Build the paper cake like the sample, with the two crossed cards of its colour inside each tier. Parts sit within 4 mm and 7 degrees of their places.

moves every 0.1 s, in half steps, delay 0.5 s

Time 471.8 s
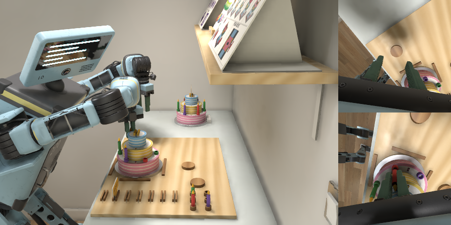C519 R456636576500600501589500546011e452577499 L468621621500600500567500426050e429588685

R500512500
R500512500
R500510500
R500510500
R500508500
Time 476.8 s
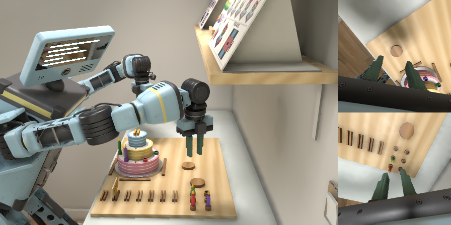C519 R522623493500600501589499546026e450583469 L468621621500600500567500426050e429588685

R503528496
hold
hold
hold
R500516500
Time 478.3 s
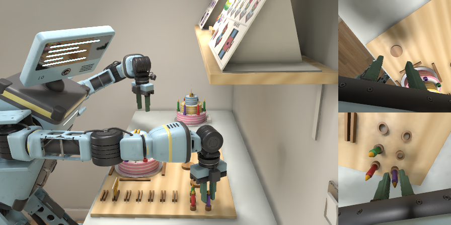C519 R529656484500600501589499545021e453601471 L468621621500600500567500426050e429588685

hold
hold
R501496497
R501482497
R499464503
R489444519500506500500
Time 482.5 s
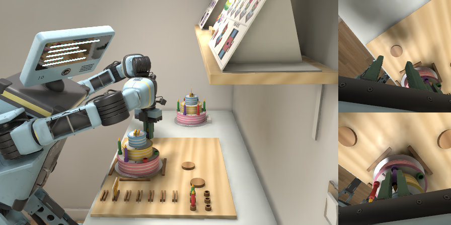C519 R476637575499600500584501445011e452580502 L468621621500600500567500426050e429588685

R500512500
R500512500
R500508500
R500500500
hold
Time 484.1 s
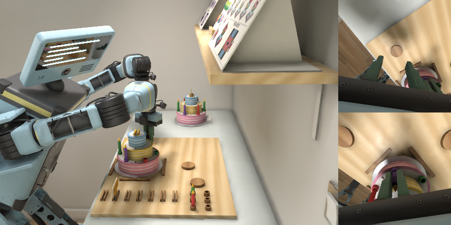C519 R476641576499600500584501445011e453582502 L468621621500600500567500426050e429588685

R502478499
R503454496
R504428494500502500500
R506410486500504500504
R513402476500504500500
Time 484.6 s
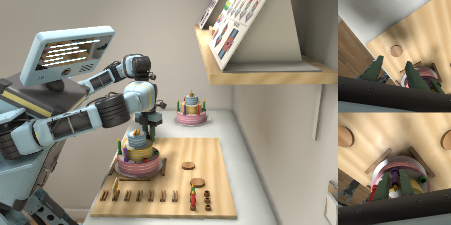C519 R476641576499600500584501445022e453582502 L468621621500600500567500426050e429588685

R519404462500506500500
R528414447500510500500
R536428432500512500500
R542448420500514500500
R546466411500518500500
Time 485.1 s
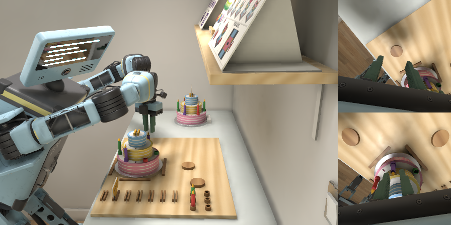C519 R477624573499600500583501444026e450573501 L468621622500600500567500426050e429588685

R549484408500518500500
R550498405500518500500
R550510405500518500500
R550518405500516500500e496510451
R549526408500516500500
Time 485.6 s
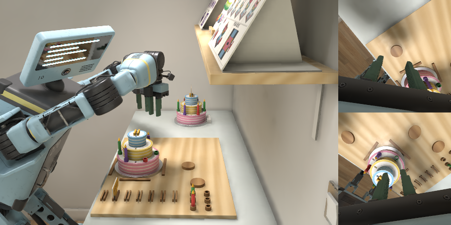C519 R486604556500600501576501436026e447567490 L468621621500600500567500426050e429588685

R548530410500518500500
R548536410499518498500
R547544413499516498500
R543554418500514500500
R539562424500514500500
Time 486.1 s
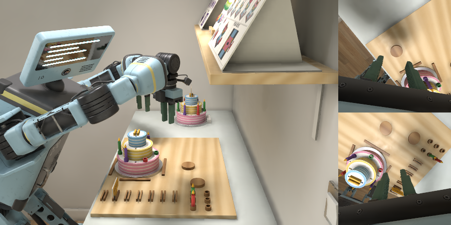C519 R500606530499600501565501424026e447570475 L468621621500600500567500426050e429588685

R536574432499512498500
R530584446499510498500
R521590461500508500500
R513584476
R507564488500502500500
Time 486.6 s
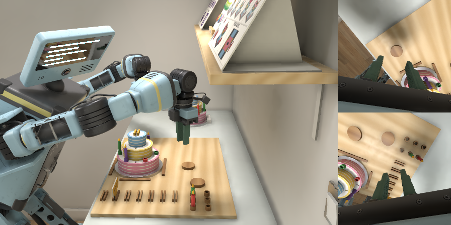C519 R512618507500600502552502415026e447578466 L468621621500600500567500426050e429588685

R503540496
R500516500
R498504501
hold
hold
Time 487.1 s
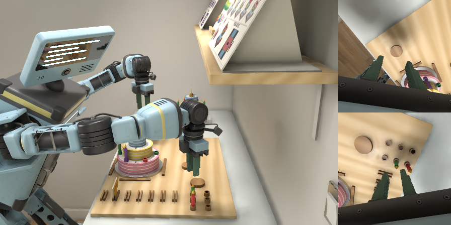C519 R518640495500600502546501411026e448589462 L468621621500600500567500426050e429588685

R500516500
R500534500499502498495
R500548500
R500552500500500500500e502514499
R500544500e504512503
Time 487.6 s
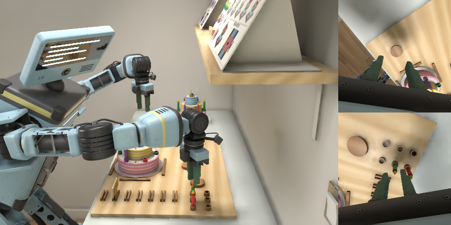C519 R518643495500600502546501411026e448590461 L468621621500600500567500426050e429588685

R500528500e503512501
R500514500
hold
hold
R500498500500500500488
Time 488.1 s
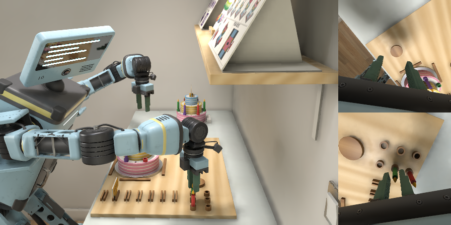C519 R518654495500600501545501411021e449595461 L468621621500600500567500426050e429588685

hold
R500500500
hold
R500498500
R500484500500500500497
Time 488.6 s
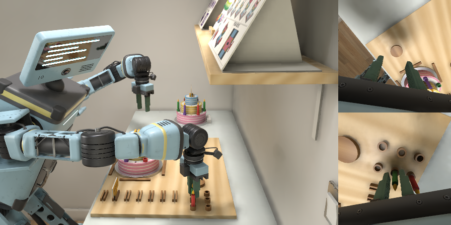C519 R518657495501600501545501411020e449596461 L468621621500600500567500426050e429588685

R499464503
R491444518500504500500
R480434536500508500500
R468440562500514500500
R458456580500520500500
R452470590500522500500
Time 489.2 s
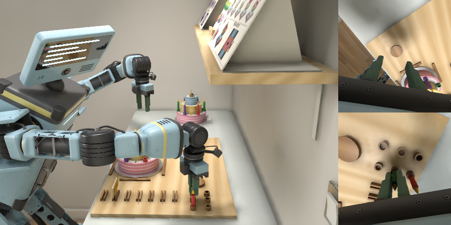C519 R518653495501600501545501411011e448594461 L468621621500600500567500426050e429588685

R453474591501522502500
R453476591501522502500
R451476592500522500500e506470539
R451478592500522500500
R451478592500522500500
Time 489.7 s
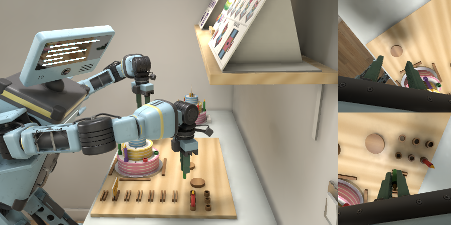C519 R509639512501600501532501405011e448586463 L468621621500600500567500426050e429588685

R451478592501522502500
R452482590501522502500
R455496586500520500500
R461510576500518500500
R475524545500512500500
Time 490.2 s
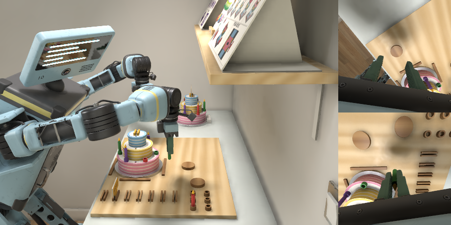C519 R496633537501600501512501401011e450579474 L468621621500600500567500426050e429588685

R490532516
R499524503
hold
hold
hold
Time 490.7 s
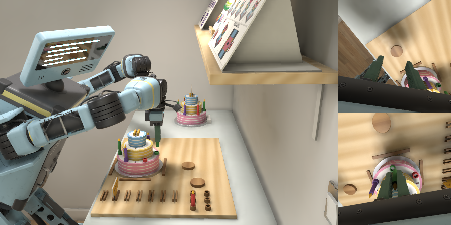C519 R485633558500600501495501400011e452577488 L467621622500600500567500426050e429588685

R501502497503500501500
R501504497
R500506500
R501508502
R500508500
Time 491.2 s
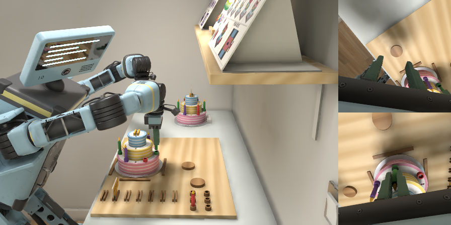C519 R485636558500600501495501400011e452578488 L468621622500600500567500426050e429588685

R500510500
R500510500
R500512500
R500512500
R500512500
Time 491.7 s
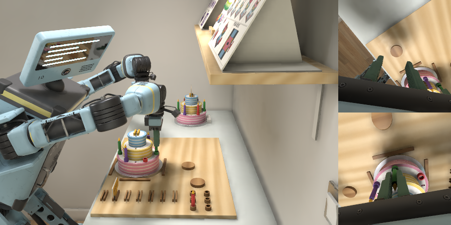C519 R485638558499600502495502400011e452580487 L468621622500600500567500426050e429588685

hold
hold
R500502500
hold
hold
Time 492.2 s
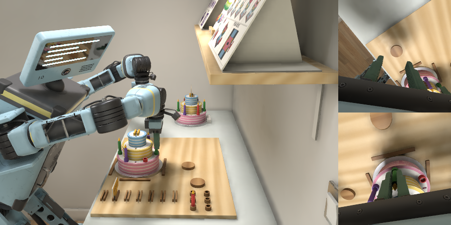C519 R485641558500600502494502400011e453581487 L468621621500600500567500426050e429588685

R500502500500500500511
hold
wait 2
R500494500
R500476500
R501454497
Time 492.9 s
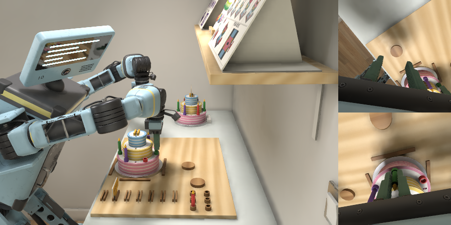C519 R485641558500600502494502400022e453581487 L468621621500600500567500426050e429588685

R505428491500502500500
R509410482500506500504
R514402469500510500500e480450490
R521410452500516500500
R529428431500522500500
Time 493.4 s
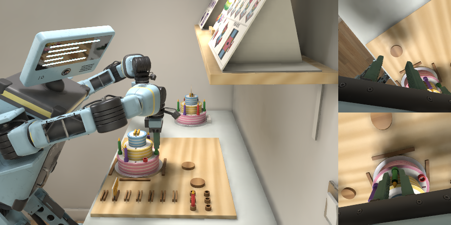C519 R485636558500600502495502400022e452579487 L468621621500600500567500426050e429588685

R536452414500526500500
R543478404498528501500
R545500401498530501500
R544518401500530500500
R542528402500530500500
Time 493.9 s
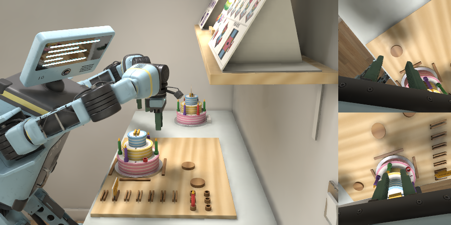C519 R490613547500600502483502402026e447568482 L467621622500600500567500426050e429588685

R542534402498528501500
R541540405497528499500
R542544407499528498500
R541550409500528500500
R538556413500526500500
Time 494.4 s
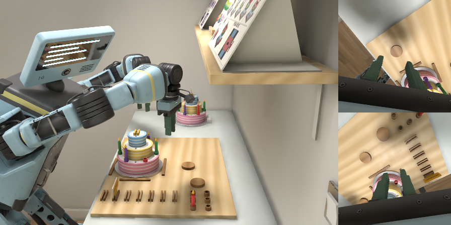C519 R501613520500600502456502410026e445571468 L468621621500600500567500426050e429588685

R535562421499524498500e501528479
R530570433499520498500e504528485
R523572447500516500500
R514562469
R506542488499504498500
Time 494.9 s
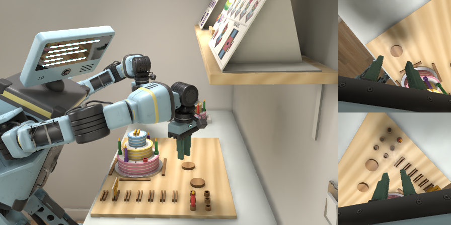C519 R512626495500600502434501424026e444579459 L468621621500600500567500426050e429588685

R502520499
R500504500500500500500
R500500500
hold
R499504503
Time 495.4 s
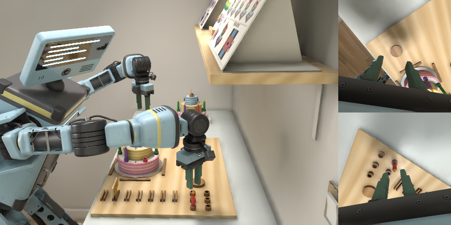C519 R518643483501600502426501433026e445587456 L468621621500600500567500426050e429588685

R499518503
R500536500500500500495
R501550497
R500552500
R500542500
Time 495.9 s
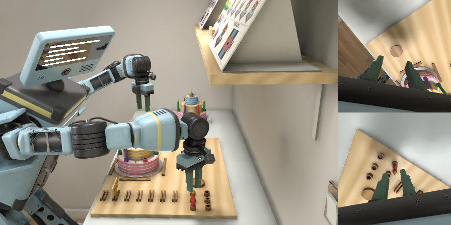C519 R518644484501600502426501433026e445587456 L468621621500600500567500426050e429588685

R500526500
hold
hold
R500500500500500500488
hold
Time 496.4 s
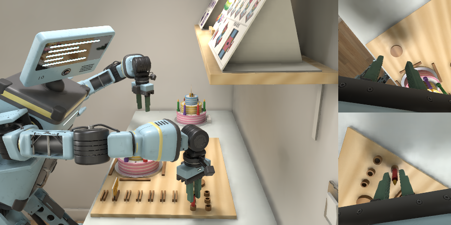C519 R518655484500600502426501433021e446592455 L468621621500600500567500426050e429588685

hold
hold
hold
R500488500
R500470500
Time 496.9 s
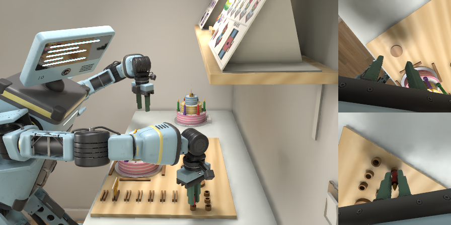C519 R518656483501600502426501433011e446593455 L468621621500600500567500426050e429588685

R493450512
R480434527500502500500
R462436549
R449452569500504500500
R441468580
R438474583500504500500e494468505
R437476586e497468512
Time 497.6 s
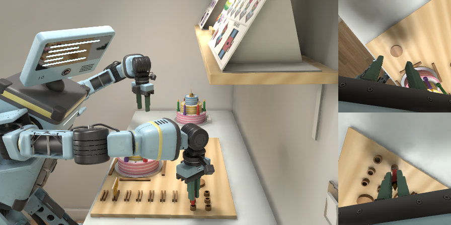C519 R516649485501600502426501433011e445588455 L468621621500600500567500426050e429588685

R435478587501504502500e501470520
R437478586501504502500e502474523
R438478583
R438476583500504500500
R438478583
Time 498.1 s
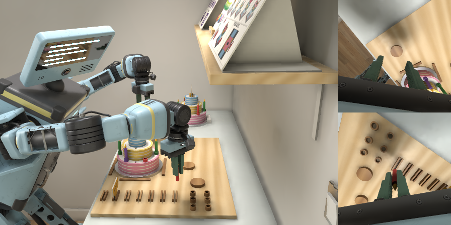C519 R502638505501600501423502436011e442579455 L468621621500600500567500426050e429588685

R441492580501504502500
R443506576
R462522551
R483532524
R497528504
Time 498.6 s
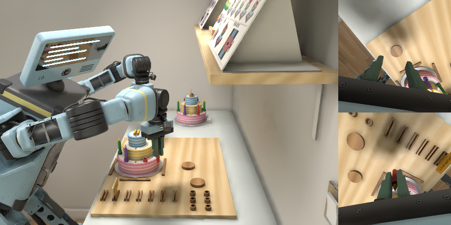C519 R484631528501600501421501438011e443572463 L468621621500600500567500426050e429588685

hold
hold
hold
R500500500
R500504500
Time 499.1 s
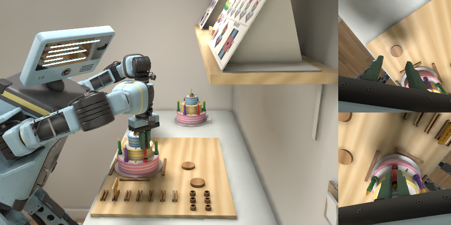C519 R474635542500600501420501439011e446573470 L468621622500600500567500426050e429588685

R500506500
R500506500
R500506500
R500508500
R500510500
R500512500
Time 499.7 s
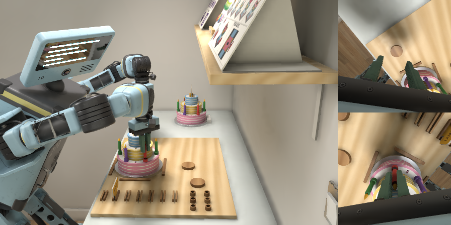C519 R474637542500600501420501439011e446573469 L468621621500600500567500426050e429588685

R500512500
R500512500
R500510500
hold
hold
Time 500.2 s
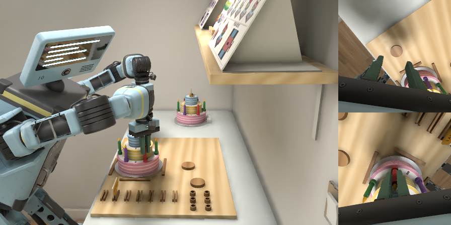C519 R474639542500600501420501439011e447574469 L468621621500600500567500426050e429588685

hold
R500502500500500500511
hold
hold
hold
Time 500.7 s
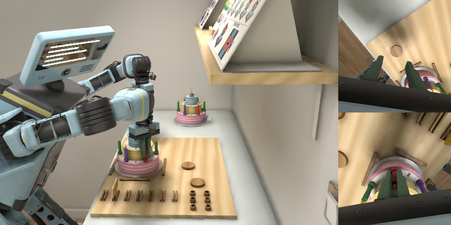C519 R474641542500600501420501439011e447575469 L468621621500600500567500426050e429588685

hold
hold
hold
hold
R500492500
R500476500
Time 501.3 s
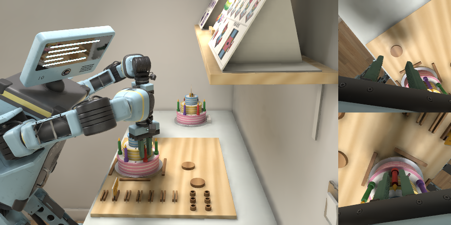C519 R474641542500600501420501439022e447575469 L468621621500600500567500426050e429588685

R499454498500498500500
R497428495500490500500e482462495
R491424486500476500500e481466487
R483450475500454500500e483484473
R478480464500438500500e488508461
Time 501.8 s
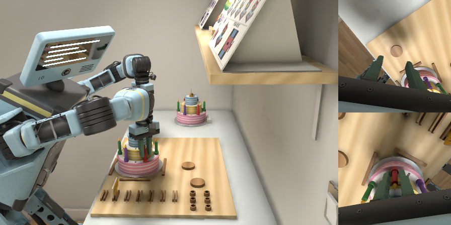C519 R474639542500600501420501439022e447574469 L468621621500600500567500426050e429588685

R477498462500432500500e488514457
R476508463500430500500
R476512463500430500500
R475514461498432501500
R475512461498432501500
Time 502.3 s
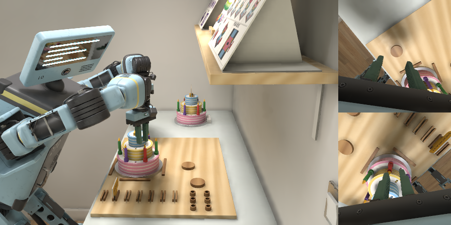C519 R471625536500600501443501418022e442569464 L467621622500600500567500426050e429588685

R476512463500430500500
R477512462500430500500
R476512463500430500500
R476514463500432500500e477516462
R477514462498432501500
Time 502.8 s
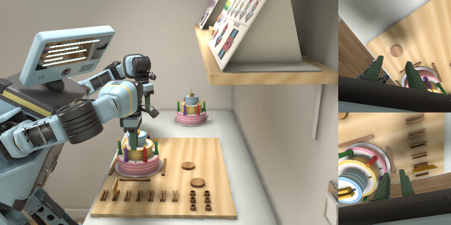C519 R464628526500600501505501400022e439575452 L468621621500600500567500426050e429588685

R475514461498430501500
R475516461500430500500
R476520463500432500500
R476528463500432500500
R478538464499434503500e472530465
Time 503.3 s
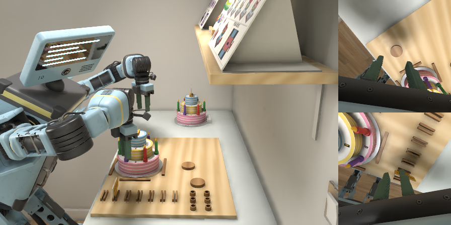C519 R458631516501600501564500424022e434581442 L468621621500600500567500426050e429588685

R481544469498444501500e476524474
R487544482500464500500
R496534491500484500500
R498520496
R500504500500500500500
